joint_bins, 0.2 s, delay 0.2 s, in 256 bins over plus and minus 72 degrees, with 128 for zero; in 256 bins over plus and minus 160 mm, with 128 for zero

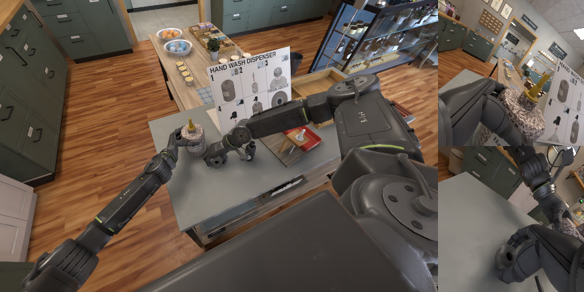R joints 80 54 -120 103 97 -20 -33, 442 -171 877, 0 0 -100, 34 94 0, 48, tips 13 9 105, 20 70 105, 5 69 105, -9 34 55, -18 33 50. L joints 35 16 -65 82 -26 -17 147, 561 -108 958, 20 -94 -26, -98 -21 0, 81, tips 13 13 101, 18 -88 105, 3 -87 106, -11 -86 103, -23 -83 88. Torso joints 821. Base. Head -25 54. Camera 120 -32 1481, 53 -25 -81, -42 -91 0

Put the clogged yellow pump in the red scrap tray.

135 132 131 135 130 120 128 103 128 135 128 128 121 128 128 121 128 128 128 128 128 128 128 128 128 128 128 128 128 128 233 128 128 128 128 128 128 128 128 128 128 128 128 128 128 128 128 128 128 128 128 128
